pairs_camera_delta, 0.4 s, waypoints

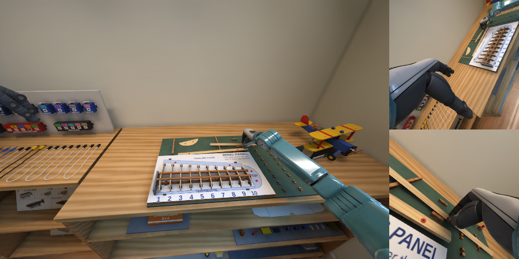R 281 76 745, -3 60 80, -1 -80 60, 0, tips 16 39 124, 16 53 125, 6 44 68. L -368 1 228, 0 85 52, -37 49 -79, 96, tips 15 12 123, 21 -106 124, 4 -106 125. Base. Head -19 32. Camera 489, 0 -85 -52

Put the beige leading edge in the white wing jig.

R: position x=+0 y=+7 z=-3 rotation rx=-0.3 ry=-0.1 rz=+0.0 thumb thumb_x=+1 thumb_y=+5 thumb_z=-1 index index_x=+1 index_y=-7 index_z=-2 middle middle_x=+0 middle_y=+0 middle_z=+0 | L: position x=+0 y=+1 z=+0 rotation rx=-0.2 ry=-0.1 rz=+0.0 | base forward=+0 left=-1 turn_left=+0.0 | head pan=+0.1 tilt=+0.0
